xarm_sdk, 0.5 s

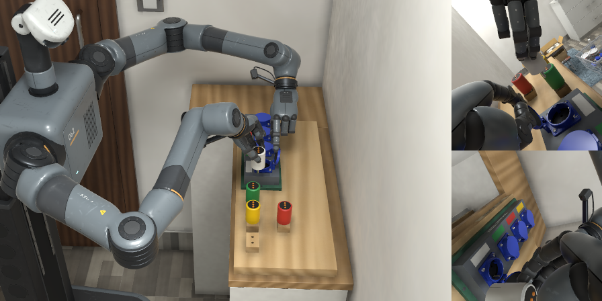R 553 90 180, 51 4 -86, -10 99 -1, 28, tips 18 23 124, 25 68 125, 6 68 125, -14 43 56. L 601 227 123, 2 -21 -98, -15 97 -21, 0, tips 35 -77 95, 29 -109 121, 6 -40 64, -13 -38 59. Base. Camera 647 -1120 1175, -11 77 -63, 99 15 1
right.set_servo_cartesian([552.5, 89.9, 180.2, -179.1, 30.7, -173.6])
right.set_gripper_position(249)
right.move_thumb(18.3, 23.4, 123.8)
right.move_index(25.5, 68.3, 124.7)
right.move_middle(5.6, 67.6, 124.5)
right.move_ring(-13.6, 43.2, 56.0)
left.set_servo_cartesian([601.5, 227.3, 123.5, -168.1, -0.4, -171.4])
left.set_gripper_position(0)
left.move_thumb(35.1, -77.4, 94.7)
left.move_index(29.4, -109.0, 121.0)
left.move_middle(5.6, -40.2, 64.4)
left.move_ring(-13.0, -37.7, 59.4)
base.move(0.0, 0.0, 0.0)

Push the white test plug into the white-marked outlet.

right.set_servo_cartesian([558.6, 161.0, 165.1, -179.5, 30.5, -174.3])
right.set_gripper_position(120)
right.move_thumb(22.3, 63.4, 106.8)
right.move_index(23.6, 46.1, 117.3)
right.move_middle(5.6, 47.4, 115.7)
right.move_ring(-13.4, 42.7, 56.3)
left.set_servo_cartesian([601.8, 227.6, 123.2, -168.1, -0.4, -171.3])
left.move_thumb(35.7, -77.4, 94.9)
left.move_index(29.4, -110.2, 120.8)
left.move_middle(5.6, -40.2, 65.1)
left.move_ring(-12.5, -37.7, 60.0)
